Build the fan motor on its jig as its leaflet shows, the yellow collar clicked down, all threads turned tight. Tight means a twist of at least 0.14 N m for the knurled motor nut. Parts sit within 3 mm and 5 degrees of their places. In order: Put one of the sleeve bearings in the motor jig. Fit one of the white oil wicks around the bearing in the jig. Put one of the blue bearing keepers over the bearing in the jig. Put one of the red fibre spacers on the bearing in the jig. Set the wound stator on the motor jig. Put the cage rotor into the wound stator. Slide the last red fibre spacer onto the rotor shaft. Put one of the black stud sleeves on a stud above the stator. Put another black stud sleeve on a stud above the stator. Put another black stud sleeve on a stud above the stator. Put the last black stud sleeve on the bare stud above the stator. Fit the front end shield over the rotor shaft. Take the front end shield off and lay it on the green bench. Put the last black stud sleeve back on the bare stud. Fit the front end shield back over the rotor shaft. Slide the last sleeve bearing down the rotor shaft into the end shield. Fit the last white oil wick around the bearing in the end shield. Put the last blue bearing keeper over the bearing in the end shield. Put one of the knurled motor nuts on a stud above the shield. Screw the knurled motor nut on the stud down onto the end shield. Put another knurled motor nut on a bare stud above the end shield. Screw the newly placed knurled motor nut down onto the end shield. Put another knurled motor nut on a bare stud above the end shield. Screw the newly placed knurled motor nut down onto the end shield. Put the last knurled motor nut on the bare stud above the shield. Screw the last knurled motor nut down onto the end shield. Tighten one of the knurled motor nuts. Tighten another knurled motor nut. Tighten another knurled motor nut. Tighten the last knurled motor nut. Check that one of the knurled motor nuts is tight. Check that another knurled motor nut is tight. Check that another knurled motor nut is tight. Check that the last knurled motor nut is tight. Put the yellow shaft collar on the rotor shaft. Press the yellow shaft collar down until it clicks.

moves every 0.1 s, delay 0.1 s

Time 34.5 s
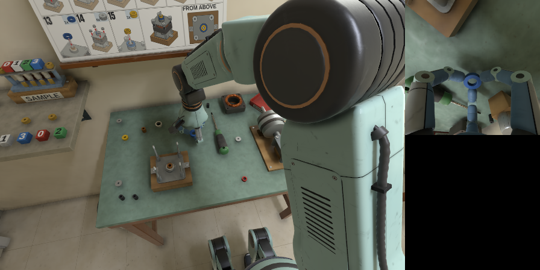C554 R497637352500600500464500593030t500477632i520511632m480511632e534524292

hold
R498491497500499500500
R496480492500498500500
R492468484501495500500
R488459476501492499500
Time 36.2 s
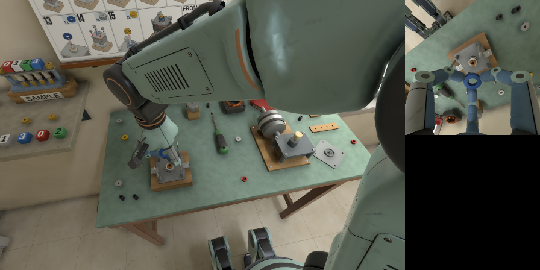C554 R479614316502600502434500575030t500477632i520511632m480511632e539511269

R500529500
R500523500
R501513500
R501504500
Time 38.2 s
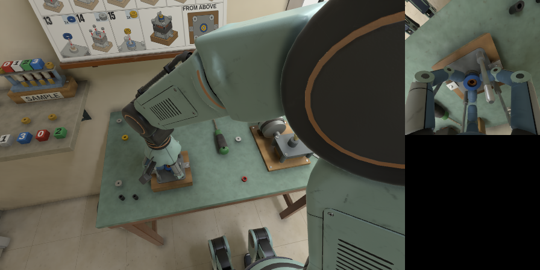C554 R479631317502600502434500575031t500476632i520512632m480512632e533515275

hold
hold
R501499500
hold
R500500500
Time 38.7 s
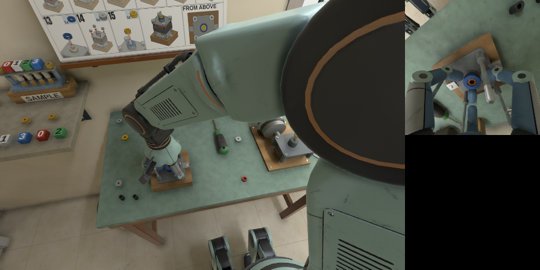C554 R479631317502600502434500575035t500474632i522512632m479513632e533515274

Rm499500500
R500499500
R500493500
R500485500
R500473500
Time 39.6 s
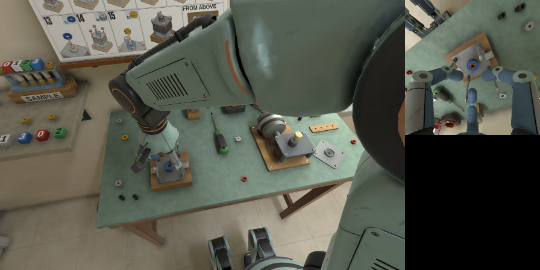C554 R479611317502600502434499575036t500473632i523513632m478513632e540511268

R500480501
R500490501
hold
hold
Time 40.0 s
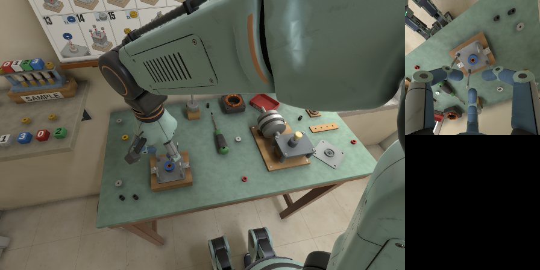C554 R479606317502600502434500575037t500473633i523513633m478513632e542510267

hold
Rt500498502i502501502m497502503
Rt500487510i512507510m487508511
Rt500466516i529517516m470518516
Rt500453512i539523512m461523512
Rt500461504i536520504m465520504
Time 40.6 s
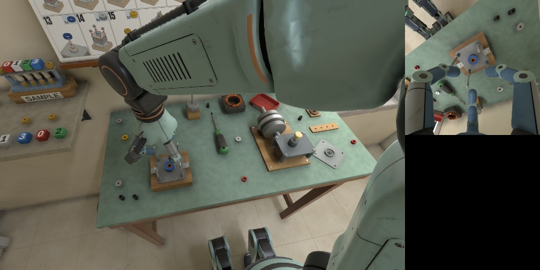C554 R479606317502600502434500575080t500452647i541524646m459524646e542510267

Rt500475498i523513498m477513498
hold
Rm496502499
hold
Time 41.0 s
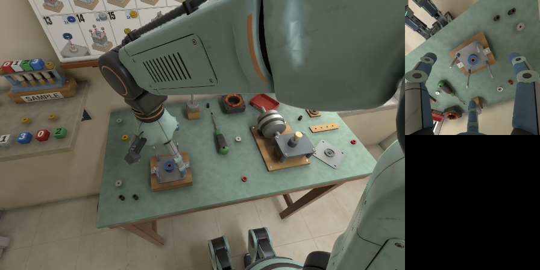C554 R479606317502600502434500575142t500418647i571541647m429541647e542510267

R500498500t500513500i490494500m510494500
R501495499
R504493499t500511500i491495500m510494500
R507494500t500507499i491495499m509495499
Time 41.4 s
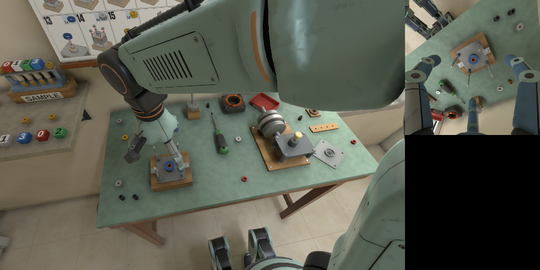C554 R479604316502600502434499575124t500431647i561535647m439535647e543510266

R510496500t500505500i491495500m510494500
R511497499499501500500t500505500i491495500m510494500
R513497499t500506500i490494500m510494500
R515497499t500507500i490494500m510494500
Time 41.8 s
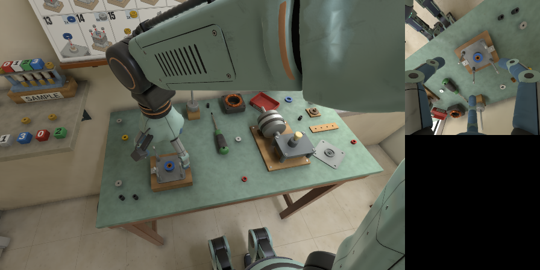C554 R484602316502600501435500576103t500437647i551529647m451528647e546508264

R517498498t500508500i490494500m510494500
R519500498t500508500i490494500m510494500
R520501498500500501500t500508500i490494500m510494500
R521502499t500508500i490494500m510494500
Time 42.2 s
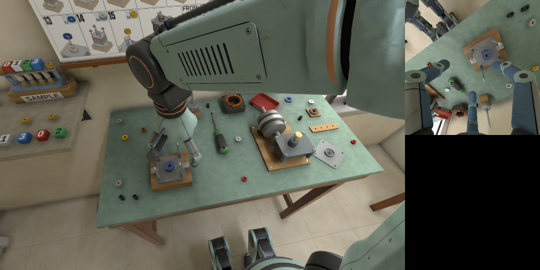C554 R492602316501600501435499576078t500447647i539522647m462522647e551507260

R521504498t500508500i489494500m511494500
R521506498t500511500i489494500m511494500
R520506498t500512500i489494500m511494500
R519507498t500512500i489494500m511494500
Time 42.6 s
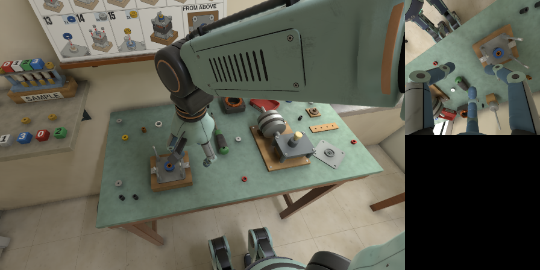C554 R501604315500600502435499576052t500459647i526515647m475515647e555506256

R519508498499501500500t500513500i495497500m505497500
R519509498t500513500i495497500m505497500
R519510498500500500500t500513500i497498500
R519511498t500505498i491495497m509495497
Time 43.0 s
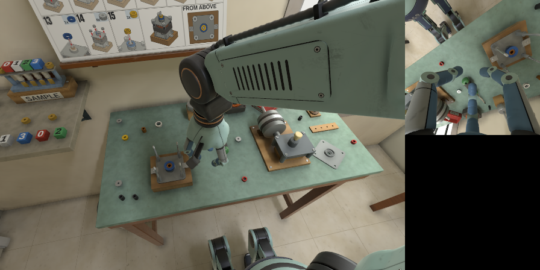C554 R510608314500600501435499576030t500475647i520511647m481511647e557505253

R518511498t500516492i477487487m522487487
R518511498t500502500i500500499m499500500
R518511499i506503503m493504503
R517512498499500500500
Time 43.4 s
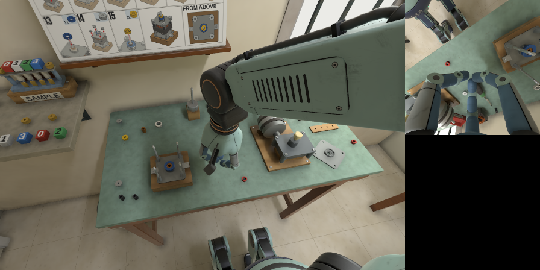C554 R518613313500600501435499576015t500481645i512507644m488507644e558505250

R517512498
R517513498
R517513498
R516512498
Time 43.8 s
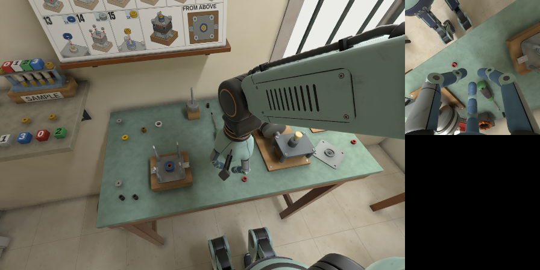C554 R525619313500600500435500576025t500479647i517510647m482510647e557505250

R516512498
R516512498500499500500
R514511499
R513510499
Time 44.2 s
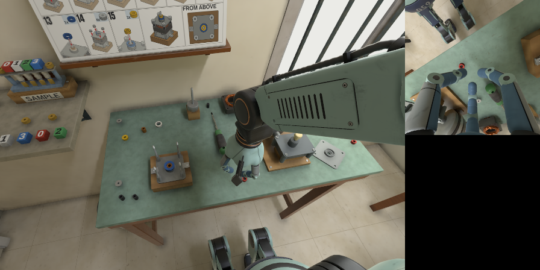C554 R531624312499600500435500576025t500479647i517510647m482510647e556505250

R511509499
R510508498
R509507498
R508507499
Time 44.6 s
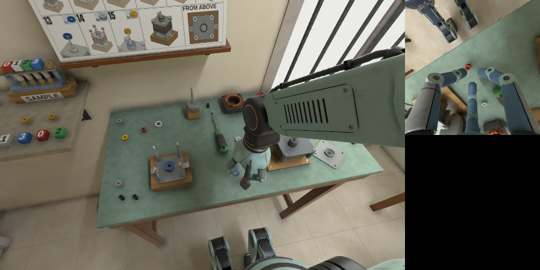C554 R536628311500600500435500576025t500479647i517510647m482510647e555505251

R506507500
R503506500
R502505500
R501505500
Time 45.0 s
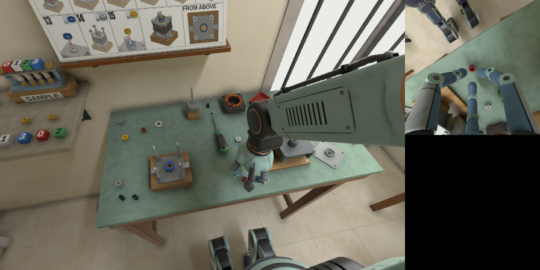C554 R538630311500600500435500576025t500479647i517510647m482510647e555505253

R500504500
hold
hold
hold
R500508499
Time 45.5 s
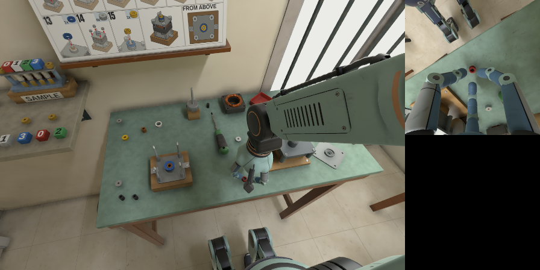C554 R538631311500600500435500576025t500479647i517510647m482510647e555506254

R500515498
R500515499
R500513499
R500510500
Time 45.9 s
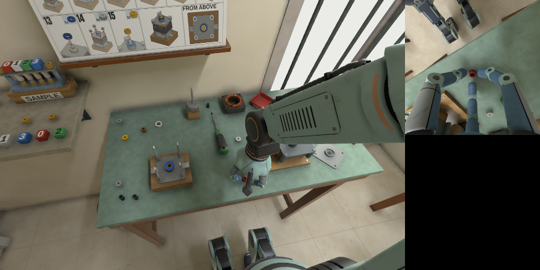C554 R538637311500600500434500576025t500479647i517510647m482510647e553507259

R500506500
R500503500
Rt500505500i496498500m504498500
hold
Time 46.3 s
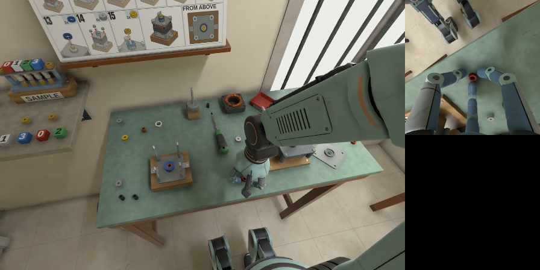C554 R538639311500600500434500576025t500479647i517510646m482510646e553507260

Rt500505500
Rt500505500i495498500m504498500
Rt500505500i496498500m504498500
Rt500505500i496497500m504498500
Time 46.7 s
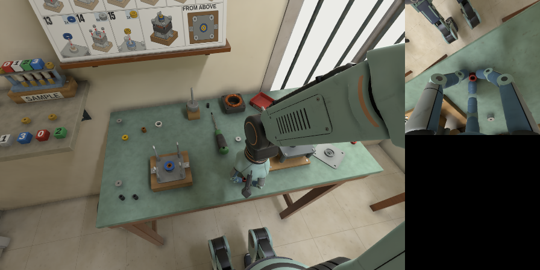C554 R538638311500600500434500576015t500484647i513508647m487508647e553507260

Rt500502500i499499500m501500500
Rt500503498i497498498m503498498
R500502501
R500498501
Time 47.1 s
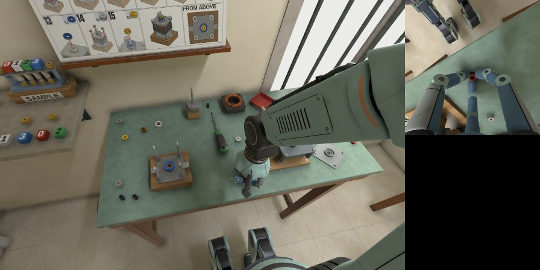C554 R538638311500600500434500576013t500486647i512507647m488507647e553507260

R500492501
R500485500
R500486500
R500492500
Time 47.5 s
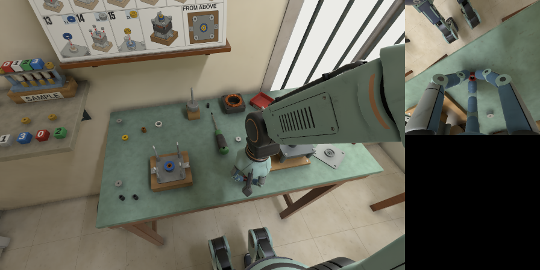C554 R538634311500600500435500576013t500486647i512507646m488507646e554506255

hold
hold
hold
R496490500
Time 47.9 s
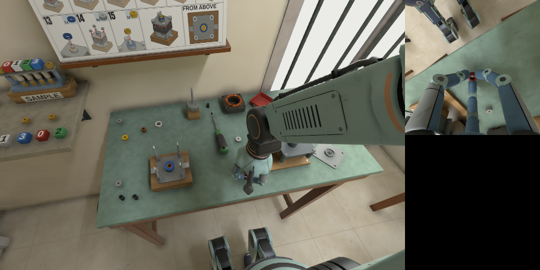C554 R538633311500600500435500576013t500486647i512507646m488507646e554506255

R491478501
R477469503500500499500
R462465504
R451465505500500499500
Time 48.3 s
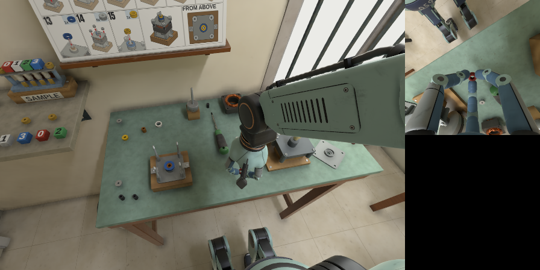C554 R528621312501600500434500576013t500486647i512507646m488507646e557505250

R445467506500500499500
R441470506500500499500
R439473506500500499500
R439477506500500499500
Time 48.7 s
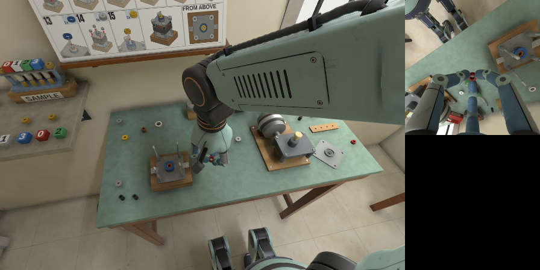C554 R504607314504600501435502576013t500486647i512507646m488507646e554506256

R441481506500500499500
R449490506
R459500505500500500500
R475513502
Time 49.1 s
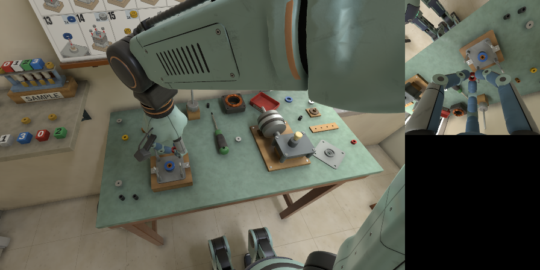C554 R482602316506600501435503576013t500486647i512507646m488507646e543510266

R489524501
R497531500
R499532500
R500530500
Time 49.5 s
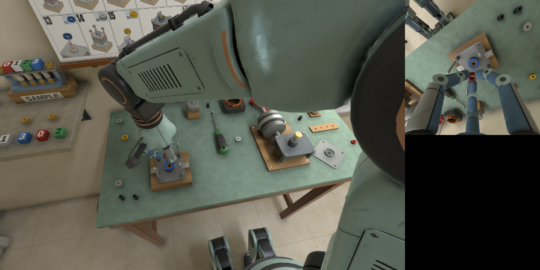C554 R478614316505600501435503576013t500486646i512507646m488507646e537512270

R501525500
R501515500
hold
hold
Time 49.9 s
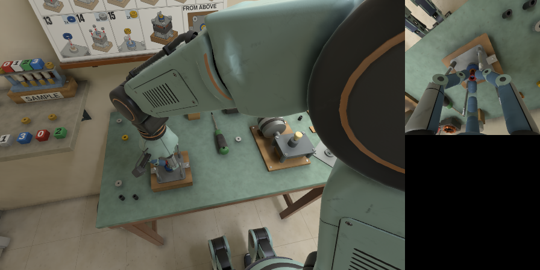C554 R478621316505600501435503576013t500486646i512507646m488507646e535513272

hold
R500504500
R500508501t500502500i496499499
R500508501
R500506500
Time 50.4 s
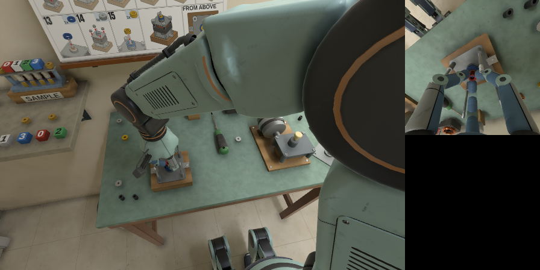C554 R478624317505600501435503576013t500486647i512507647m488507646e534514273

R500503500
R500502500
hold
Rt500502499i498499499m502499499
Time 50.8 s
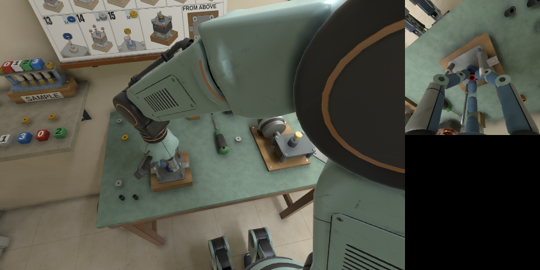C554 R478625317505600501435503576013t500486647i511507646m487507646e534514273

Rt500501500i499500500m501500500
R500500500t500499500i501501500m499501500
Rt500497500i503502500m497502500
Rt500495499i505503500m496502499
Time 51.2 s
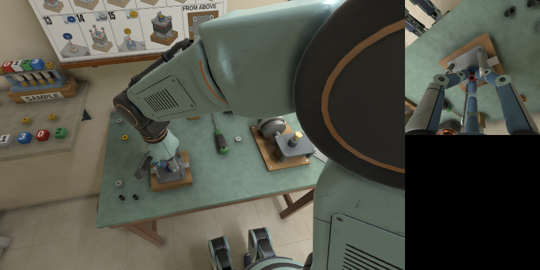C554 R479625317505600501435503576014t500485648i512508646m486508647e534514273

Rt500496500i504502500m497502500
Ri504502501
Rm500500501
Rm501500500
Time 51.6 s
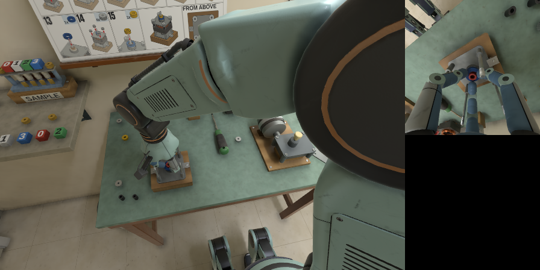C554 R478625317505600501435503576023t500480647i515510646m483509646e534514273

hold
hold
R500488500t500500499i500499500
R500476500
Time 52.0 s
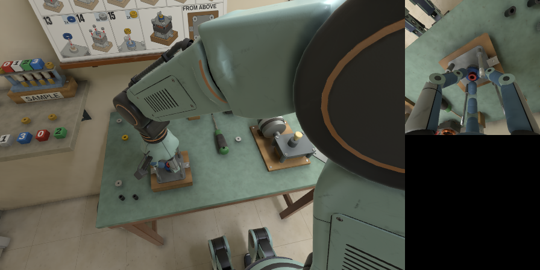C554 R479624316505600501435503576023t500480647i517510647m484509646e535514273

R500466500t500501499
R501461501t500495500i505503500m495503500
R504467503500499500500t500483500i515509500m484509500
R510478507500497500500t500483500
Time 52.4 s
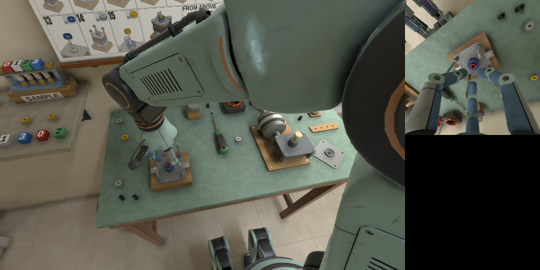C554 R479609317505600501434502575027t500478647i519511647m482510646e540511268

R523490518500493500500
R535497528500489501500
R545501535500486501500
R549503539501484501500
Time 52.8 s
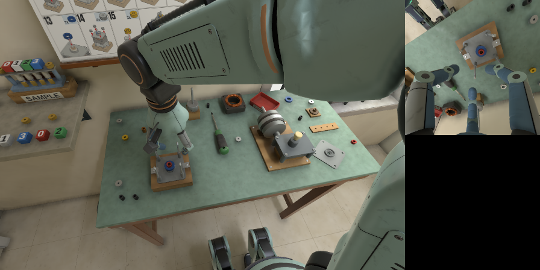C554 R490605326503600502425501567057t500463647i531518647m468518647e545510267

R549506541502482501500
R548508542502481501500
R548510544501480501500
R547512545501480501500
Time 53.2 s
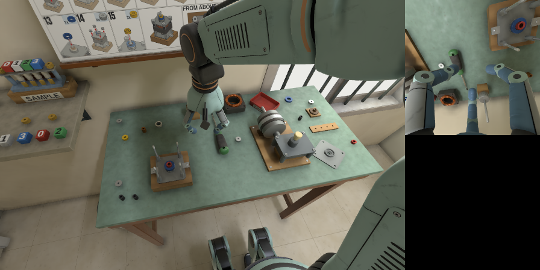C554 R511608344500600504410498544058t500463647i532518647m468518647e547511272

R544515546502479501500
R542517547503478500500
R539520548502477500500
R536523549502477500500
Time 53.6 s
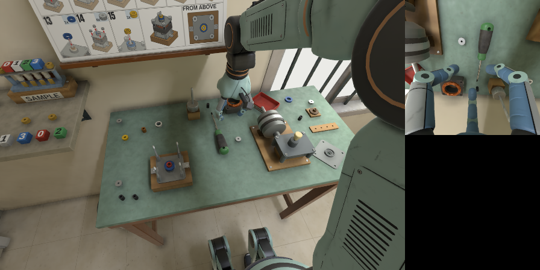C554 R530614364497600505401496514058t500463647i532519647m468518647e549517285

R529524545502479500500
R521524537501482500500
R512521524501488500500
R506518513501493499500
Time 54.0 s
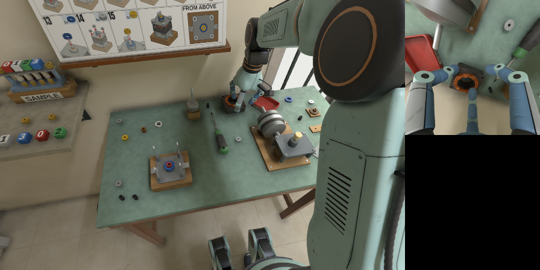C554 R542624381495600505401496484058t500463647i532519647m468518647e551527300

R502509505
R500503501
hold
hold
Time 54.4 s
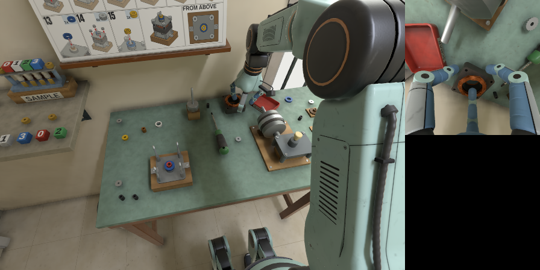C554 R543627383496600505402497481058t500463647i532519647m468518647e551528301

R500506500
R501511499
R502514498
R502514498
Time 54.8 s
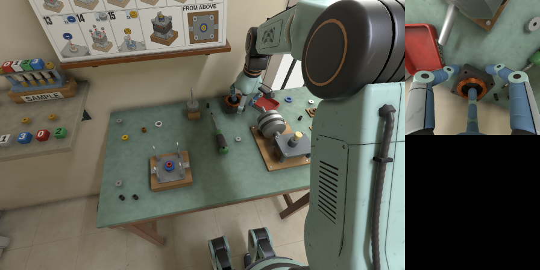C554 R543630383496600505402497481058t500463647i532519647m468518647e551529302

R502512498
R502508499
R506504498
R511502496
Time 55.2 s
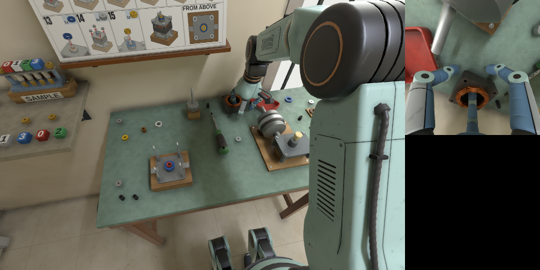C554 R544635382496600505402497481058t500463647i532519647m468518647e551530303

R513500495
R513499495
R507497498
R500495500m506492499
